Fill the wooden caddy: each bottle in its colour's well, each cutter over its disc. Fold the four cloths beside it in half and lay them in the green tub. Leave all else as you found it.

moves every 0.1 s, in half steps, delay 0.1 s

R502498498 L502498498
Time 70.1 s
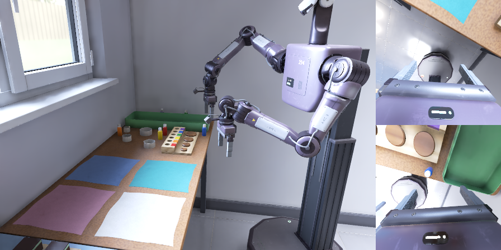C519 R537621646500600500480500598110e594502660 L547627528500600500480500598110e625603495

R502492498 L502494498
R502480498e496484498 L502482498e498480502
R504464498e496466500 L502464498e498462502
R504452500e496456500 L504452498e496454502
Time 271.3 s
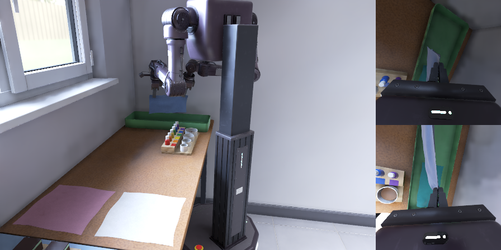C519 R497597675476592531490466593002e600555653 L450597670486593533490466593002e490561568

R469500525496506502500 L467502538500506502500
R460500532496510502500 L460500548500508502500
R458500535496510504500 L458500551500510504500
R460498535496510504500 L458500551502510504500
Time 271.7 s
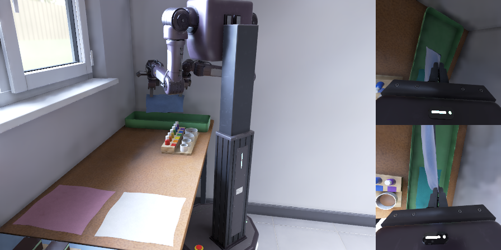C519 R490597681477593529494469595002e592558649 L443597678487594533494466594002e487560578

R460500533496510504500 L458498549502510502500
R460500533496510504500 L460498550502510502500
R460500533496510504500 L458498551502508504500
R458498533496510504500 L458500551500510504500
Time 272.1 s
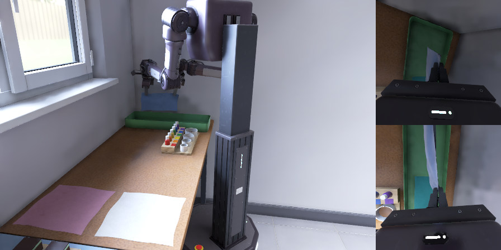C519 R481598689477593527502473596002e580559648 L434598690488593534502466594002e482556591

R458498535496510504500 L460500552500510504500
R458500535496510504500 L458498549502508502500
R460500533496510504500 L460498550502510502500
R462498532498510504500 L462498548502510504500
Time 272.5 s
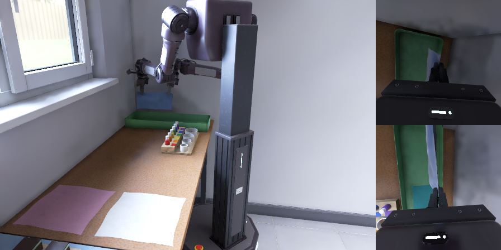C519 R471598697476594525510477597002e568557649 L424598702488593535509466594002e474549603

R469498526498508502500 L469498537502506504500
R480498518498506502500 L479498524502504502500
R493498507 L491498511
L500496500
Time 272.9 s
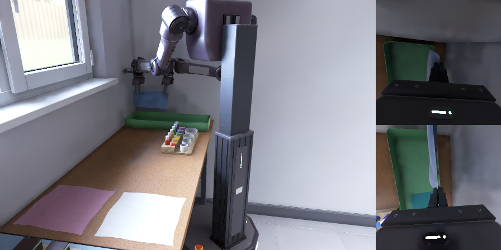C519 R463599703477594524516479597002e559554651 L417599711489593536515466593002e468541611

hold
hold
hold
R502502500 L500502500
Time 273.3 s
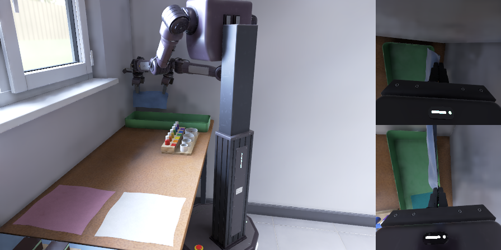C519 R463598703476594524516479596002e559554651 L417598711489593536516466593002e467540612

R502512500e494512501 L500512498e491506505
R502528498e494530501 L500528498e492524503
R504542498e496540502 L502542496e493534505
R504550498e496540500 L502548498e495532507
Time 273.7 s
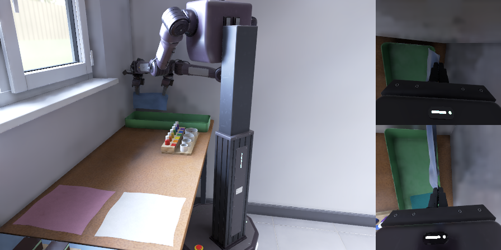C519 R463602703476594524516479596002e558557651 L417602711489593536515466593002e467543611

R504546500e494538499 L502546498e495532507
R502540498e494538501 L502538498e495532507
R502534498e496538504 L500534498e495532505
R502534498e496538504 L500534496e495534505
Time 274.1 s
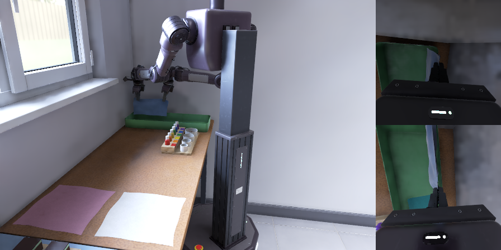C519 R463613703476594524517479596002e558567651 L417613711489593536515466593002e467552612

R502526498e494538503 L502526498e497534506
R504512498e494524501 Le497520506
hold
hold
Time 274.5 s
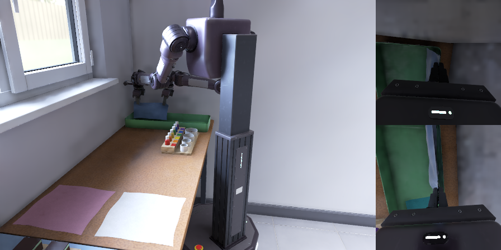C519 R463619703476594524517479596002e558575651 L417619711489593536515466593002e467560612

hold
hold
L500500498
hold
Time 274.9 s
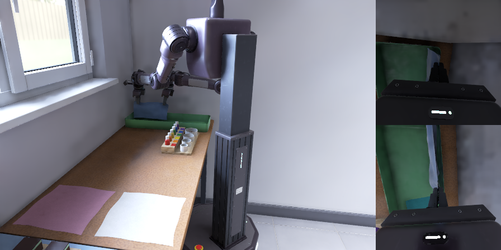C519 R463618703476594524517479596002e558574651 L417618711489593536516466593002e467560612

R502498498
hold
hold
R502504498 L500504496
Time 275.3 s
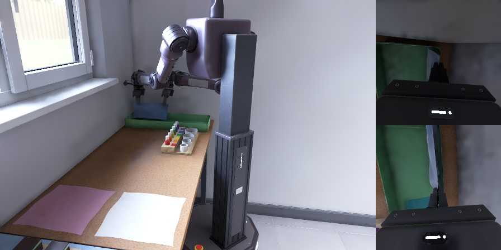C519 R463618703476594524516479596002e558574651 L417618711489593536516466593002e467560612

R502512496 L501512494
R503522494 L501522494500502502500
R503532492 L501530492
R501532488 L499532488
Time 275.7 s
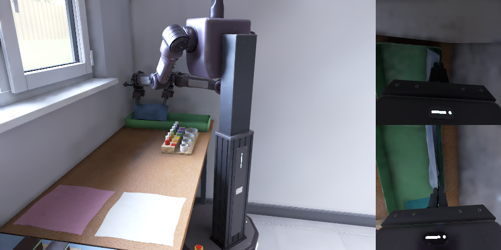C519 R463621703476594524516479596002e558574651 L417621711489593536516466593002e467560611

R500530480 L498530480
R499528476 L497526475500498500500
R501526474 L497524473
R499526474 L497524473
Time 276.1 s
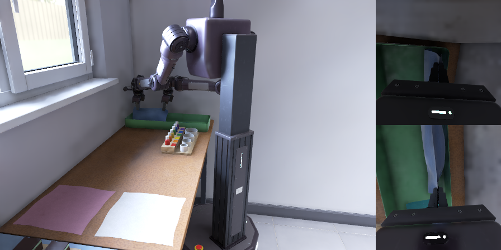C519 R462628699476594524516479596002e559575649 L416628707489593536516466593002e467562609

R499528474 L497526473
R499526472 L497524473
R500524470 L497524471
R497522471 L498522470
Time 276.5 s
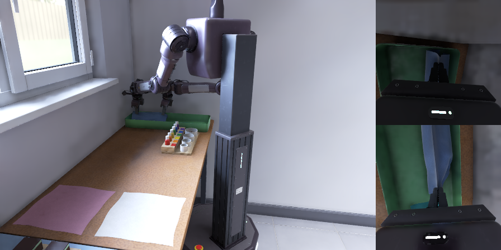C519 R462634694476594524516479596002e559576647 L415634702489593536516466593002e468565605

R498524470 L496522469
R498524470 L495522471
R498524470 L497522471
R500520470500500500500 L497520471
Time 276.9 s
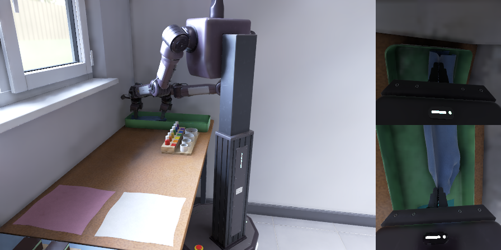C519 R460640688476594524516479596002e559576646 L414640695489593536516466593002e468568601

R500516468 L498516468
R498516466 L496514465
R498514466 L496514465
R497510471e496498502 L495510471
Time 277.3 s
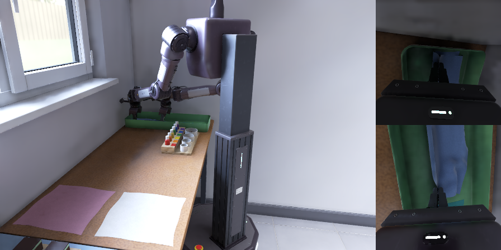C519 R460644681476594524516479596002e559576644 L413644688489593536516466593002e470571596

R499508478e497498508 L498506480
R501504490 L499504490
hold
hold
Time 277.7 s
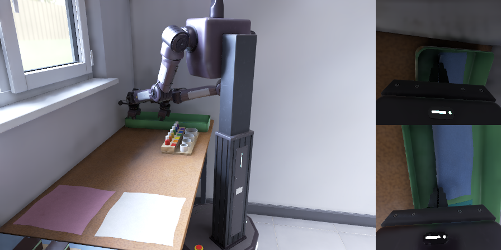C519 R459646676476594525516479596002e559576644 L412646684488592536516466593002e471572593

L502498500
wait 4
R504498500500500500522 L502498500500500500522
hold
hold
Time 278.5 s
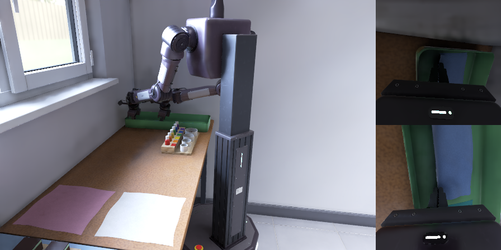C519 R459646676476594524516479596002e559576644 L412646684489593536516466593002e470572593

L504500500
hold
hold
hold
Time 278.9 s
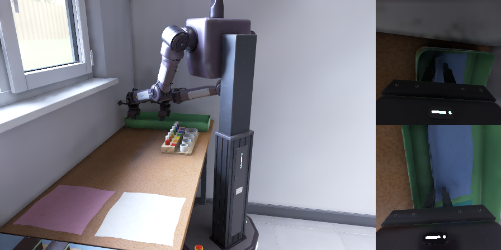C519 R459646676476594524516479596023e559576644 L412646684489593536516466593024e470572593

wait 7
L504496498
hold
R504498498 L504496498
hold
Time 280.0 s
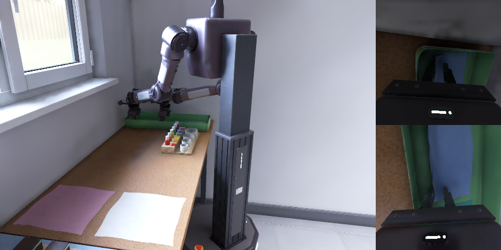C519 R459646676476594524516479596024e559576644 L412646684489593536516466593024e471573593

hold
R501484492 L501484492
R500466486 L502468486
R500448486 L502450486
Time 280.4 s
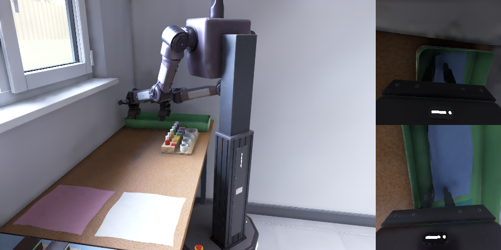C519 R459645675476594524516479596024e559576644 L412645683489593536516466593024e471573592

R503436490 L503438488
R508434497502498500500 L509432495
R518438504502496498500 L516436498500498500500
R535446508504492496500 L533446494500492498500
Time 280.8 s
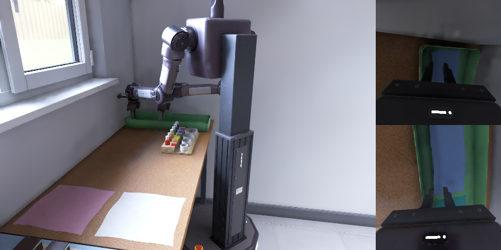C519 R459632673476594525516478596024e562577646 L413632681489593536516466593024e475575590

R553456510506488497500 L552458488498488498500
R561460509506488497500 L558460487498488498500
R560462507509488495500 L556460486500488498500
R545470507506490497500 L546468489500490498500
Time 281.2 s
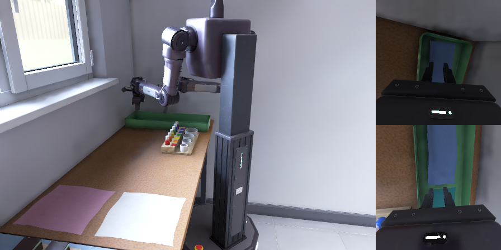C519 R469622676476593527508474596024e572578650 L422622679487593535508466594024e482577586

R532480506504494498500 L531480494500492498500
R516490502502496498500 L514490498
L504496498
hold
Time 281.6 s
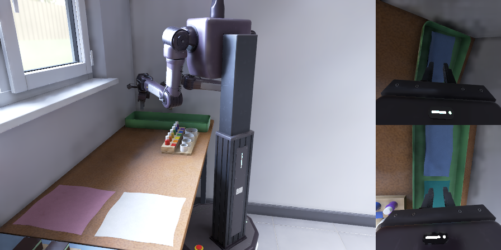C519 R476617677476593529502471596024e578578652 L429617678486593534502466594024e485578583

hold
hold
hold
B498502502
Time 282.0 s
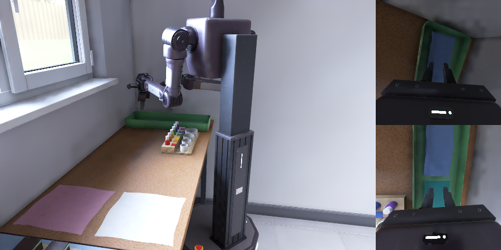C519 R476617677476593529501471596024e578578652 L429617678486593534502466594024e485578583

B491508509
B481516518
B472523527
B464530534
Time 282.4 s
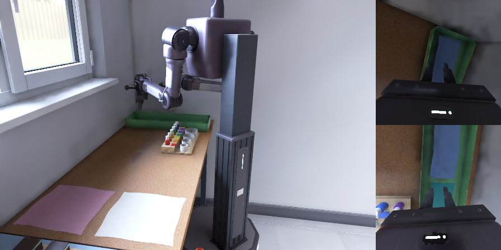C519 R473618668475593527498471596024e576578648 L425617667485593533499466594024e485579576

B457535540
B453538543
B452539545
B452538545
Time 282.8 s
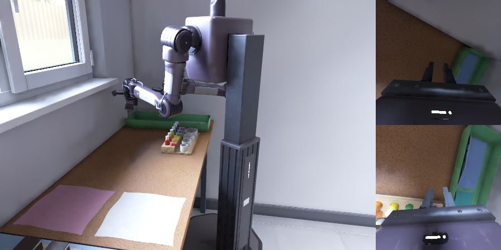C519 R462617632472593525486471594024e568578628 L415617625481593532487466593024e486579545

B455536542
B460532538
B467527532
B474521525
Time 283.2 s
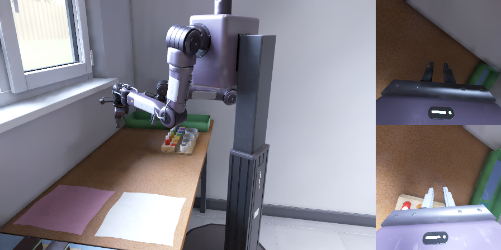C519 R456617596469593521474470592024e561578604 L411617583477593529475465591024e490578512

B483514516
B493506507
B497505504
B494511509
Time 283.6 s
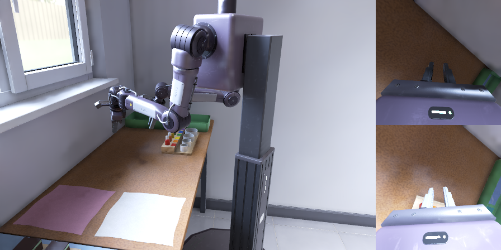C519 R455617584468593520470470591024e560578594 L411617569476593528472465589024e494578499

B488521517
B482530525
B477539532
B472545537
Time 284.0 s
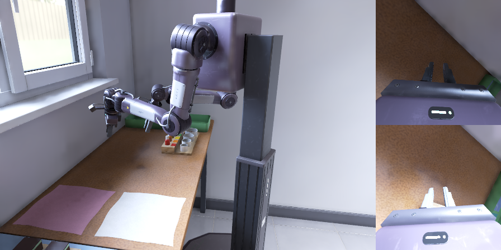C519 R451617567467593517465471589024e556578586 L407617550474593526466466588024e494579486

B469549541
B467552544
B466554546
B465555547
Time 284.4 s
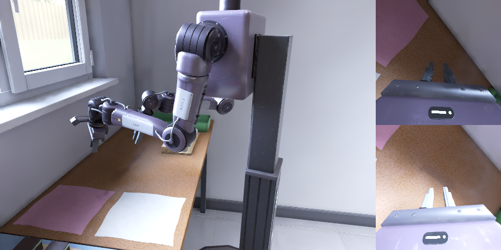C519 R445617527465593513454471584024e547578560 L404617504471593523455466583024e498579454

B465555547
B466554546
B468550543
B471545538
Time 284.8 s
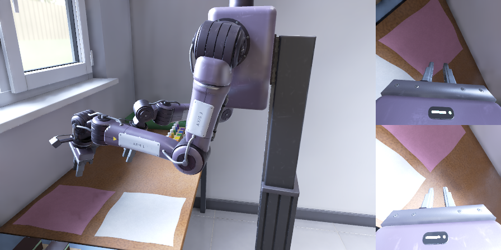C519 R445617482464593508442470576024e541578530 L407617454468593519444466575024e508579418

B476539533
B481532527
B486523520
B491515513
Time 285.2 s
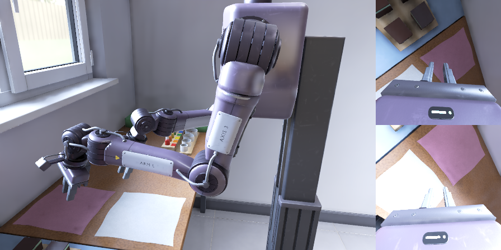C519 R448617453463593505435470570024e539578508 L414617421467593516437465569024e518578393

B496506506
hold
hold
hold
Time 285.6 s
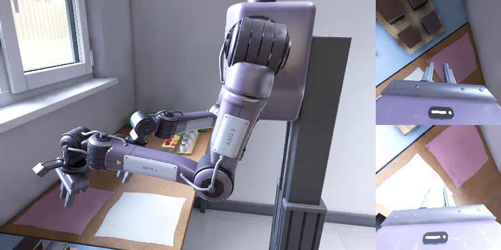C519 R449617449463593504434471569024e539578503 L415617417466593515436466569024e521578388

hold
hold
hold
hold
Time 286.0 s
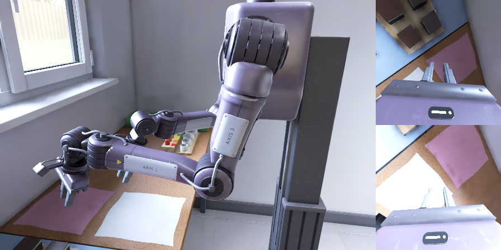C519 R449617449463593504434471569024e539578503 L415617417466593515436466568024e521578388

hold
R511506509500494498526 L518506502498494498526
R520516518501488494500 L536516502499486494500
R531526526501482492500 L554526502499480492500
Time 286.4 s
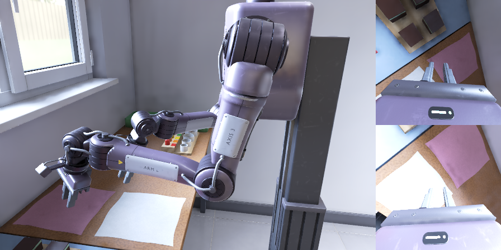C519 R450618450464593503431471567024e540578503 L417618417467594513433467567024e522579387

R537530531501478492500 L566530502499476492500
R538534533503476490500 L572534505499476490500
R534534532503476488500 L572534506499474490500
R533534530505476491500 L572534506499474490500
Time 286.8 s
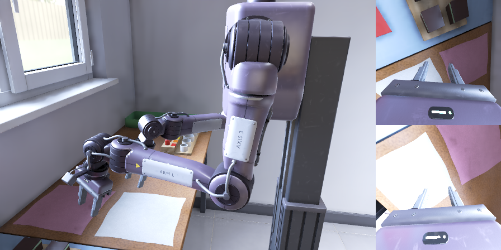C519 R457625456470595499421475556050e551580502 L429624417472596508422472555050e530580382

R535536530505474491500 L572536506499474488500
R535534530505474491500 L573536509499474488500
R533534526505476489500 L571534510501476488500
R530536522506478487500 L566536508502478486500
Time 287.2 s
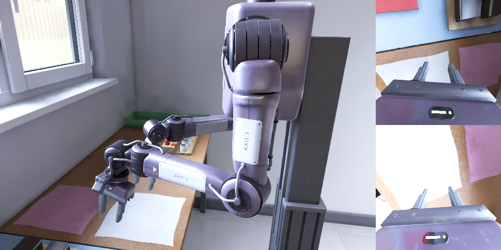C519 R465633464478598498409481536050e560580500 L447633420480598502409480536050e537581376

R524540517504480484500 L558540507500480484500
R520544515504484480500 L550544506498482482500
R517542510505486478500 L544542505498484480500
R513532508502488482500 L534532502500488482500
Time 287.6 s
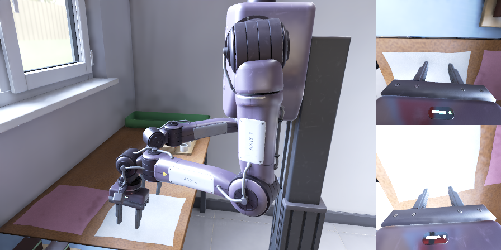C519 R470643467492600499403493522050e560580496 L459643421492600500403492522050e541580376

R511522505501492488500 L524522501501492488500
R508510501501496494500 L516512500
L506502501
L500498500498500500500
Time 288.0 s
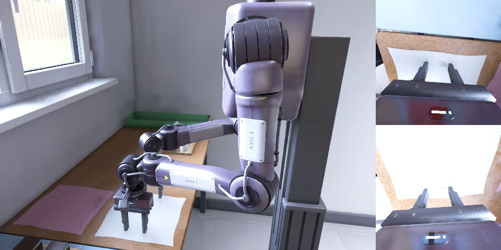C519 R471647468500600499401500516050e557581493 L464647422500600500401500517050e543581380

hold
L500498498500500500500
hold
R502500500 L502500500
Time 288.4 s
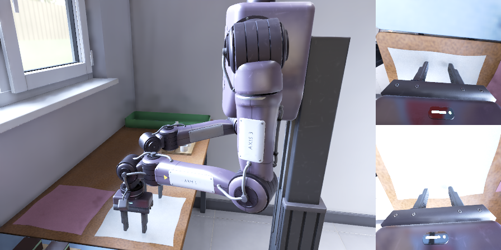C519 R471647468500600500401500516050e557581493 L463647421500600500401500517050e542581380

R500504500 L502504500
R498508502 L500508500
R498510502 L498510500
R500510500 L496508500
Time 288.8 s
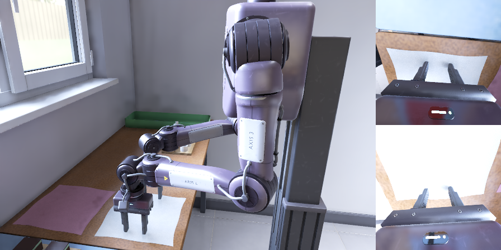C519 R471648468500600500401500517050e556581493 L463648421500600500401500517050e542581380

L498506498
R502500500 L502502498
hold
hold
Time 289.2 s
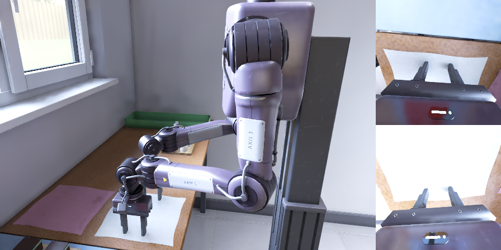C519 R470650468500600500401500517050e556581493 L463650421500600500401500517050e542581381

hold
hold
hold
L500500498
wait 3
R500502500 L500502500
R500506500 L500504500
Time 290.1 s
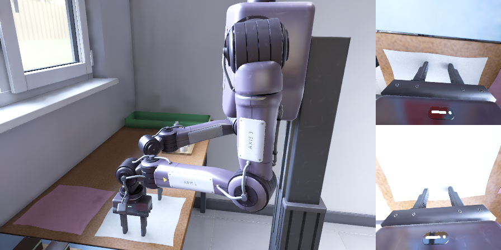C519 R471650469500600500401500517050e556581493 L462650421500600500401500517050e542581381

R502508498 L500506500
hold
hold
hold
hold
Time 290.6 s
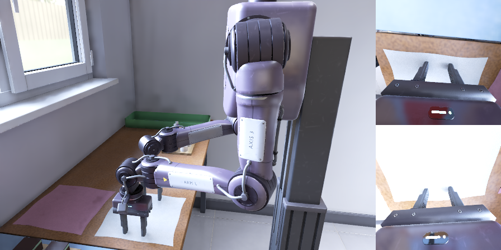C519 R470650469500600500401500517050e555581494 L462650421500600500401500517050e541581381

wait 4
R502506498500500500494 L500504500500500500494
hold
hold
L502506500
hold
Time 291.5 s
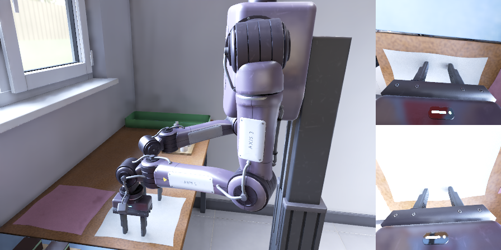C519 R470650469500600500401500517050e555581494 L462650421500600499401500517050e541581381

R502506500500500500494 L502506498500500500494
hold
R502506500500500500494 L502506498500500500494
hold
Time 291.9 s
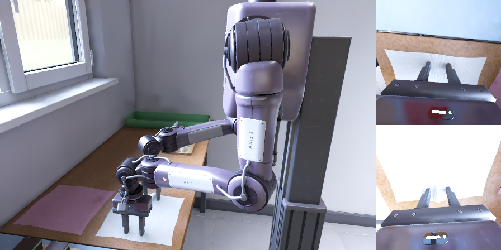C519 R470650468500600500401500517039e555581494 L462650421500600499401500517039e541581381

R502508500500500500494 L502506498500500500494
hold
R502506500500500500494 L502506498500500500494
hold
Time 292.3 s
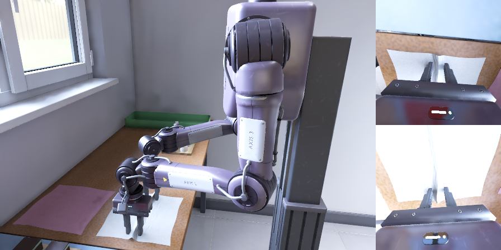C519 R470650468500600500401500517029e555581494 L462650421500600500401500517028e541581381

R502506500500500500494 L502506500500500500494
hold
R502508500500500500494 L502506498500500500494
hold
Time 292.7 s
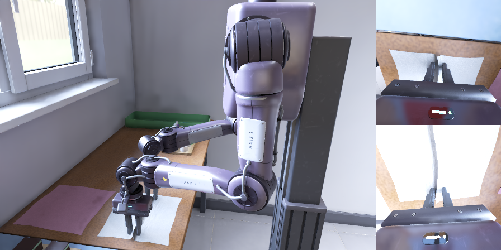C519 R470650468500600500401500516018e555581494 L462650421500600500401500516018e541581381

R504506500498500500496 L502506498500500500496
hold
R502508500500500500497 L502508498500500500497
hold
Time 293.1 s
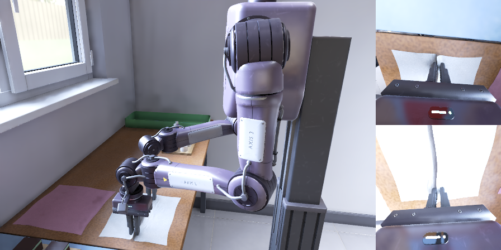C519 R470650468500600499401500517009e556581493 L462650421500600500401500516008e541581381

R502506500500500500497 L502506498500500500497
hold
hold
L502508498500500498504
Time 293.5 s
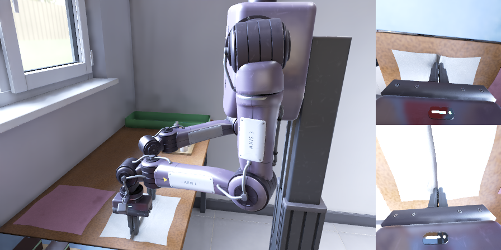C519 R470650468500600500401500517002e555581494 L462650421500600500401500516002e541581381

hold
R502506500500500500504 L502506498500502500500
hold
hold
